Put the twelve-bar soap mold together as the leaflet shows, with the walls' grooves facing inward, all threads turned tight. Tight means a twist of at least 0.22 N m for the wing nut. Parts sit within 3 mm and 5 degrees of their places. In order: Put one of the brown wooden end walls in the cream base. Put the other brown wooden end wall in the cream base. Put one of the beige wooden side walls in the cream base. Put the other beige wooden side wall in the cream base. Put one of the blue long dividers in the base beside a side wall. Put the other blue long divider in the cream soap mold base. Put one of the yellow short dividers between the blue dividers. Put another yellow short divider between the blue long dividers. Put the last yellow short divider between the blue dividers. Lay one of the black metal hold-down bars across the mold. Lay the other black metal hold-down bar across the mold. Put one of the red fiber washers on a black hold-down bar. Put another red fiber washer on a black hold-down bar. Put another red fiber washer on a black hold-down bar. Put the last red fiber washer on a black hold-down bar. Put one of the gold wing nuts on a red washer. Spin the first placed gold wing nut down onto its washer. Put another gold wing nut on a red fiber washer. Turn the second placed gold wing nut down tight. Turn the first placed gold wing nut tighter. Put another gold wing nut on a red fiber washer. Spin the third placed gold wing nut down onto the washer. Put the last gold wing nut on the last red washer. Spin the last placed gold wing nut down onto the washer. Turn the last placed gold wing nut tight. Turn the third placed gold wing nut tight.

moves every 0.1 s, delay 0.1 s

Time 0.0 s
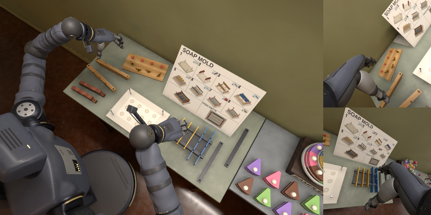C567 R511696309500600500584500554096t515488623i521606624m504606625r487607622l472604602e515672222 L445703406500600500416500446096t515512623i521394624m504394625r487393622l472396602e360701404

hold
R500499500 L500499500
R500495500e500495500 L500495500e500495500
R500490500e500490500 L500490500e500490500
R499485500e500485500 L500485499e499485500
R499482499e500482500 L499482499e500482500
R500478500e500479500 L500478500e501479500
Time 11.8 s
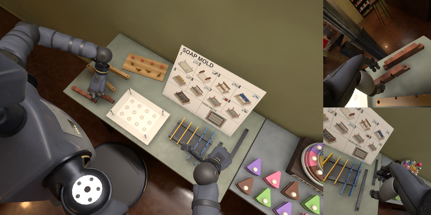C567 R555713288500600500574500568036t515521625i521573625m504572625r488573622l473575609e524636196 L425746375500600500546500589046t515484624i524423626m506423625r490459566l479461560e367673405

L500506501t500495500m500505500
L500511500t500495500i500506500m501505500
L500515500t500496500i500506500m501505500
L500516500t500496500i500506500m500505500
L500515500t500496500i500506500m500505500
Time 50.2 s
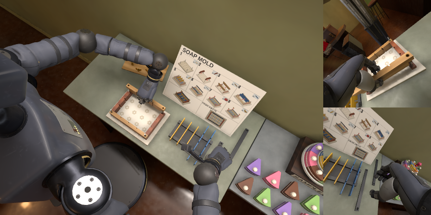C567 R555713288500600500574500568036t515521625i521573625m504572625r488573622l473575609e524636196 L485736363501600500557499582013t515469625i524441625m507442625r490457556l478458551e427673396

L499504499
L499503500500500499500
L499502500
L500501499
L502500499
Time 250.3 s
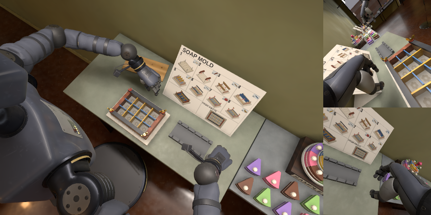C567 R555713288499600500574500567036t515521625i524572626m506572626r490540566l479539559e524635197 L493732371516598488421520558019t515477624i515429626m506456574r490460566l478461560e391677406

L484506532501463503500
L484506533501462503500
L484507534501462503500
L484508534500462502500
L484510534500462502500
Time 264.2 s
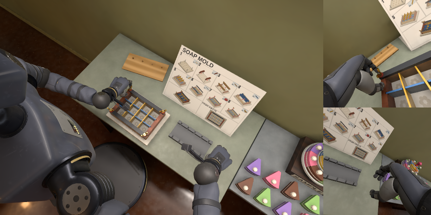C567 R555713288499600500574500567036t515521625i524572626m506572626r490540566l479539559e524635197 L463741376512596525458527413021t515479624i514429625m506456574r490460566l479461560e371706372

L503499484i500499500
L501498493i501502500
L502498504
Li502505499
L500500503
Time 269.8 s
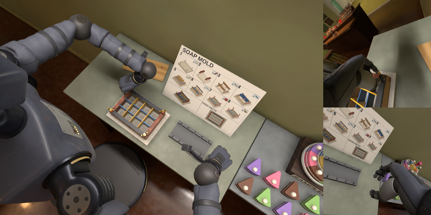C567 R555713287499600500574500567036t515521625i524572626m506572626r490540566l479539559e524635197 L464740377499600500600501502003t525464624i515435626m507457571r490459563l479460557e425662403

L501500503500501500500t491495499i502513497m500500497r499500497
Lt497496499i502511497m500500497l500499498
L502499498500501499500t498497499i501509498
L502498498500509499500t497498499i501508498m499500500l501500500
L502499497500519499500t496499500i500508498m499500502r500500501l501501501e509489499
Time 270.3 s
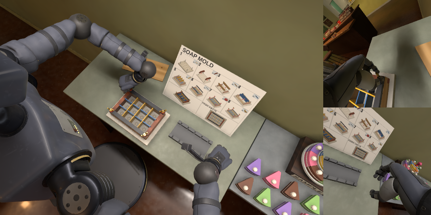C567 R555713288499600500574500567036t515521625i524572626m506572626r490540566l479539559e524635197 L463740378499600500600501499004t520464624i515435627m507456567r490459560l478459554e425661404

L502499497503530498500i501507498r500500502l501501502e516482497
L501499496506537497500t495500500m500500503r500500503
L500499493507534496500t494501500l500500502
L499499492507526496500t493505501i500499501m500500502r500500502l500500502
L498499492505515497500t492507501m500500502r500500502
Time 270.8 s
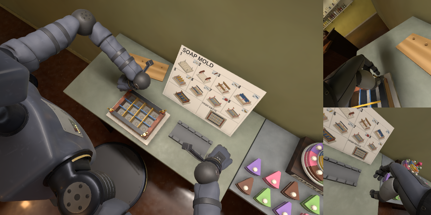C567 R556713288499600500574501567036t515521625i524572626m506572626r490540566l479539559e524635197 L464740380505599509585500447000t524460623i516441625m506457571r490459563l478460557e431654403

L498499492501506498500t490510502m500500502r500500502l500500502
Lt486511502m500500502r500500502
Lt484512502m500500502
L500499498500500500500t483513502l501501501
Lt484515502
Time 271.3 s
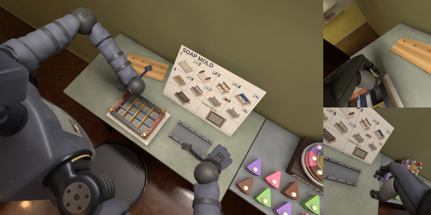C567 R555713288499600500574501567036t515521625i524572626m506572626r490540566l479539559e524635197 L464740380508599512580501440000t524460623i516440626m506457573r490459565l478460559e431654403

L499500495t482514501
Lt483513501
Lt482513501
L500499498500500500500t482513500
Lt482513500
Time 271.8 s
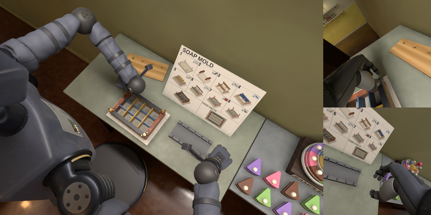C567 R555713288499600500574501567036t515521625i524572626m506572626r490540566l479539559e524635197 L464739382507599513580502441002t518465624i516440626m506457574r490459566l479461560e431653403

Lt484512500
hold
hold
Lt487517499i499493500
Lt487524498i499488500
Lt488526497
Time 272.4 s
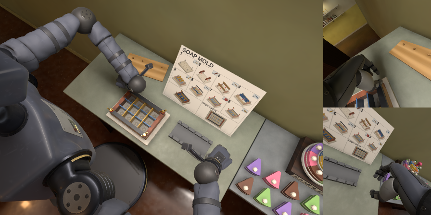C567 R555713288499600500574501567036t515521625i524572626m506572626r490540566l479539559e524635197 L464739383507599515581503441007t513469624i515437626m506457574r490459566l479461560e431653403

Lt489527498
Lt489527498
Lt487527498
Lt487527499
hold
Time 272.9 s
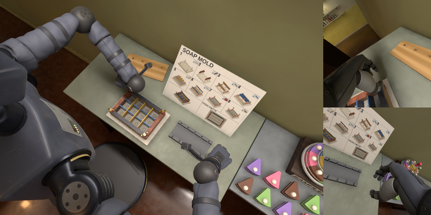C567 R555713288499600500574501567036t515521625i524572626m506572626r490540566l479539559e524635197 L463739384506599515581504441017t514474622i515428626m506457574r490459566l479461560e430653403

Lt488526499
Lt487525499
L504501487
L503499484497501499500e505498497
L503496482e508492497
L503489484t487525499e508487498
L503483488t490520498e504485501
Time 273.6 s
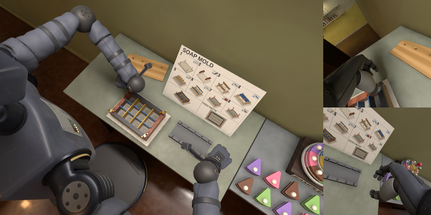C567 R555713288499600500574501567036t515521625i524572626m506572626r490540566l479539559e524635197 L463738382506599514580503441024t512481624i515428626m506457574r490459566l479461560e432650403

L501482491t492514498
L499487496t504495500
L499492501t510484502
R500500503 L500496502t510483502
L500498501
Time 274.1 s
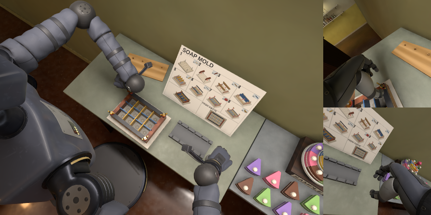C567 R555713287499600500574500567036t515521625i524572626m506572626r490540566l479539559e524635197 L464731379507599513580502440033t509490623i515428626m506457574r490459566l479461560e432646404

hold
R500500498
L500500499
L500500500500499500500t501495500i500507500
L500497500499496500500
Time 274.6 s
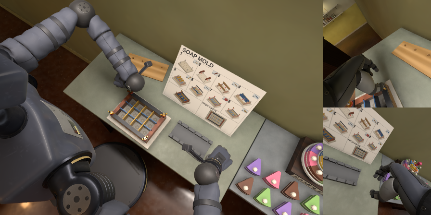C567 R555713288499600500574500567036t515521625i524572626m506572626r490540566l479539559e524635197 L464731379507599512580502440022t514479624i515428626m506457574r490459566l479461560e432646404

L500496499499490500500i500507500
L501496498498481500500t500495500
L502498497497472501500
L502500497497465501500t500498500i500503499
L501502496497462501500t500498500i500500499
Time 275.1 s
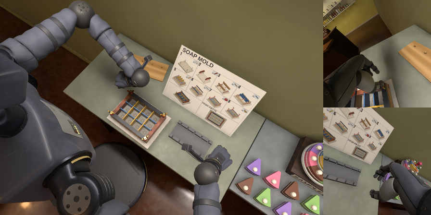C567 R555713288499600500574500567036t515521625i524572626m506572626r490540566l479539559e524635197 L464729379504599511593501464012t515473625i515436626m506457574r490459566l479461560e431647404

L501503496496461500500e492509503
L501504495496461499500i500499500e488509505
L501505495497461499500e482511507
L501507495497461498500e479512508
L501507496497461498500e476510509
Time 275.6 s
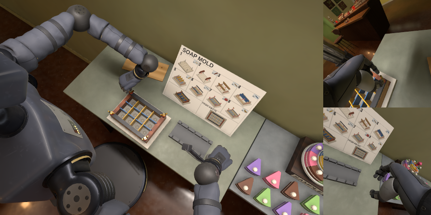C567 R555713288499600500574500567036t515521625i524572626m506572626r490540566l479539559e524635197 L465731375497600505591501541010t515471625i515436625m506457574r490459566l479461560e423655407

L500507497497463498500e474509509
L500507497498469498500e475508508
L500507498499476498500e480507506
L500509498499484498500e486507503
L500511499499491498500e492505501
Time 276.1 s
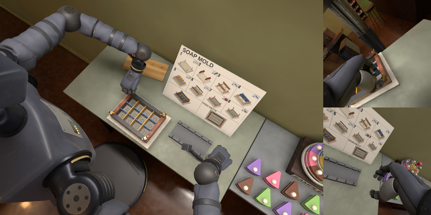C567 R555713288499600500574500567036t515521625i524572626m506572626r490540566l479539559e524635197 L465735374499600500554501584010t515471625i515436625m506457574r490459566l479461560e412659410

L500513499
L500511500
L500505500500500500500
hold
hold
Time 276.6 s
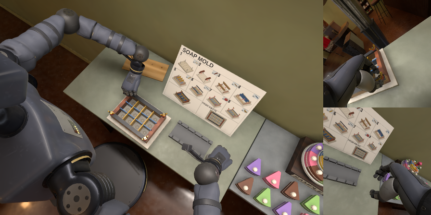C567 R555713288499600500574500567036t515521625i524572626m506572626r490540566l479539559e524635197 L466740374500600499550501587010t515471625i515436625m506457574r490459566l479461560e412661409

L500500499500513500500t500498500
L500500499500527500500t500494499i500504499m500500499r500500499l500500499
L500500499501539500500t500496500i500503500m499500500r500501500
L500500500501547500500t500497499m500500499e531493488
L500499500500551500500t500493498i501505499m500500498r500500499l500499499
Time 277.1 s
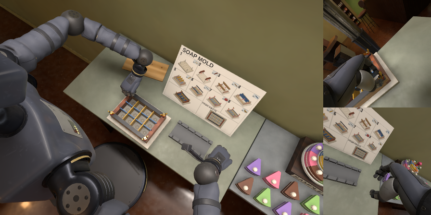C567 R555713288499600500574500567036t515521625i524572626m506572626r490540566l479539559e524635197 L465740373500600499576500565006t516468624i516439625m506457574r490460565l479461559e419661407

L500499499500550500500t499487496i502511496m500500497r500500497l501500497
L500499500501541500500i502512496m500500497l501499497e520491491
L499500502501530500500m500500497r500500497
L499500503501517500500m500500497r500500497l501499498
Lt490493498m500500497l500500498
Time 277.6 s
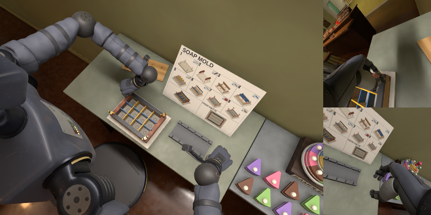C567 R556713287499600500574500567036t515521625i524572626m506572626r490540566l479539559e524635197 L466740373501600499600499493000t526463623i516441624m506456570r490460563l479460556e430657402

Li501507498m500500497r500500497l500500498
hold
L499500504500499500500t493495498i501506498m500500498l500500498
L499500503500492500500t492498499i501504499m500500501r500499500l501500500
L500501501500484500500t491504501i500498500m500500505r500499503l500500503
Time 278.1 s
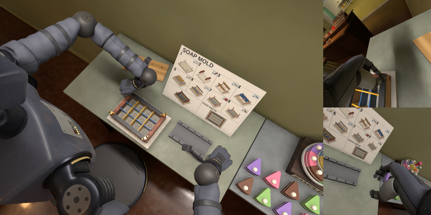C567 R556713287499600500574500567036t515521625i524572626m506572626r490540566l479539559e524635197 L466740372500600499599500489000t528462623i516442624m506456567r490460559l479460554e431656402

L500501501500476500500t491508502i499494501r500501504l500501504
L499501501500470500500t491510502i499494501m500500503
L499500500500473500500t489510502i499493502m500500502r500501503l500500502
L500499498500481500500t487507501m500500502l501500502e491500505
L501493498500490500500t488504500i500499500m500500502
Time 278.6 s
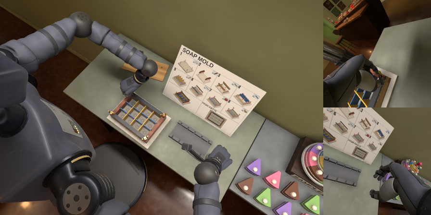C567 R555713288499600500574500567036t515521625i524572626m506572626r490540566l479539559e524635197 L465740373500600500595500530009t521470624i515437625m506456571r490461563l478461557e426659404

L501487498500496500500t489502499m500500502r500499501
L502482496500495500500t491499499i500501499r500499501l500500501
L503481495500490500500t494496499i500501500r500499501
L506483496500481500500t503496500
L508487495499472500500t506497500
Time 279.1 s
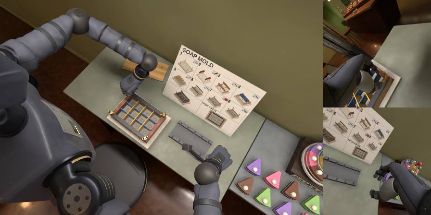C567 R556713288499600500574500567036t515521625i524572626m506572626r490540566l479539559e524635197 L466733372500600500589500545012t508473624i515436625m506456574r490460565l479461559e423657406

L510491493499466500500t507498500e486499507
L512492492500463500500t504499500e486498507
L514493491500462500500e483500507
L513495490500461500500e481502507
L513496489500461500500e480502507
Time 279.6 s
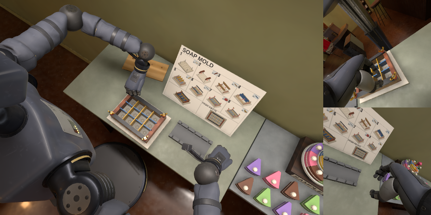C567 R556713288499600500574500567036t515521625i524572626m506572626r490540566l479539559e524635197 L473728367500600500540500592009t515471624i515436626m506456574r490460566l479461559e414656410

L514497489500462499500e480502506
L514498490500462499500e481501506
L514499490499462500500e483497506
L515500489500461500500e486496505
L515499489500462499500e490495504
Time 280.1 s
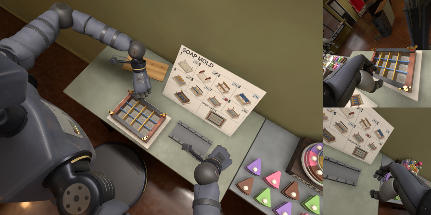C567 R555713288499600500574500567036t515521625i524572626m506572626r490540566l479539559e524635197 L481727362499600499471500596009t515470624i515436626m506456574r490460566l479461559e406656413

L514500489500463499500
L513500489500464500500e495505500
L513500489500465500500e493524494
L514501490500464500500e495532490
L514502490500462500500
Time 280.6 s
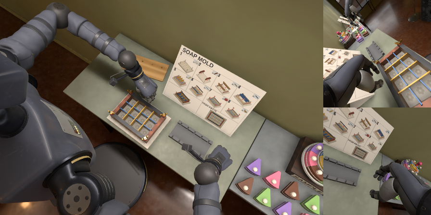C567 R555713288499600500574500567036t515521625i524572626m506572626r490540566l479539559e524635197 L488727357499600500422500562009t515470624i515436626m506456574r490460566l479461559e404659412

L515502490500461499500
L516502489500461499500
L516502489500461500500
L515503490501460500500
L515504490501460500500e529528467
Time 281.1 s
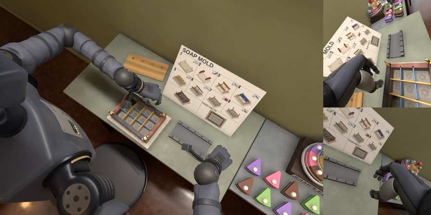C567 R555713288499600500574500567036t515521625i524572626m506572626r490540566l479539559e524635197 L496728351500600499400500497009t515470624i515436626m506456574r490460566l479461559e408676403

L514505490501461501500e532525464
L514506490501461501500e535519462
L513507490501461501500e535515461
L513507490501462501500e533513459
L510508491500465501500e527512459
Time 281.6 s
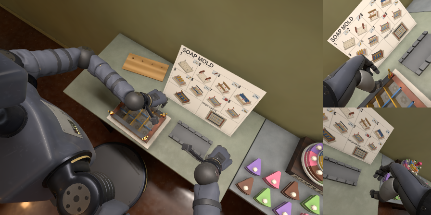C567 R555713288499600500574500567036t515521625i524572626m506572626r490540566l479539559e524635197 L503730346500600499426500432009t515470624i515436626m506456574r490460566l479461559e425688384

L508509493500469500500e521509462
L506512495501477500500e516503473
R499500500 L504515497501486500500e513498486
L502515499500493500500e508496496
L501513500e504497500
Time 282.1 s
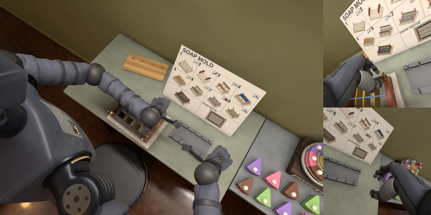C567 R555713287499600500574500567036t515521625i524572626m506572626r490540566l479539559e524635197 L508737343500600500468500405009t515470624i515436626m506456574r490460566l479461559e436691368

L500508500e502498502
L499504500
hold
hold
L500501501500512501500t500499500i500502500
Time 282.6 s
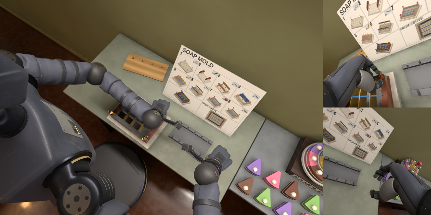C567 R555713288499600500574500567036t515521625i524572626m506572626r490540566l479539559e524635197 L508740343500600499469500405009t515470624i515436626m506456574r490460566l479461559e436691369

L500502502500526501500t500498499i500503499
L500501502500539500500t501493498i501507498m500500498r500500499l500500499e484487536
L499500501500547500500t500499500i500501500m499500500r500500501l501500500
L499500500500551500500t500497499i500504499m500500499r500500499e481478543
L500500499499551500500t499493499i501508498m500500497r500500497l500500498
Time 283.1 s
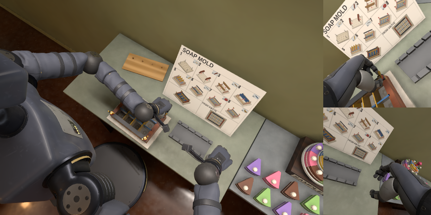C567 R555713288499600500574500567036t515521625i524572626m506572626r490540566l479539559e524635197 L508740343499600500426499433005t516468623i516439625m506456573r490460565l479461559e430686382

L500500499499552500500t499491498i502511497l500500497e487470536
L499500499499551500500m500500497r500500497
L499500499499548500500t499492498i502511497m500500497r500500497l501499498
L499500499499545500500t499492498m500500497r500500497l501499498e512457516
L499500499499539500500m500500497l501499498
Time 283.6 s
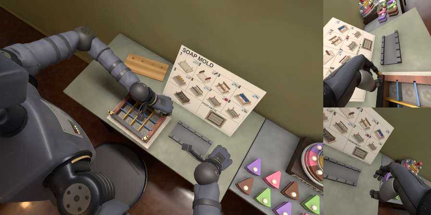C567 R555713288499600500574500567036t515521625i524572626m506572626r490540566l479539559e524635197 L508740343499600500404499527002t516465624i516440625m506456569r490460561l479460556e427665400

L500500499499532500500t499493498m500500497r500500497l500500498
L500500499499527500500t499495498i502509497m500500497l500500498
L499500500500526500500t498496499i501507498m500500497l500500498
L499500499500528500500t497496499i501506499m500499498r499499499l500499499e499518494
L499500499500532501500t498495499i501506498e494538489
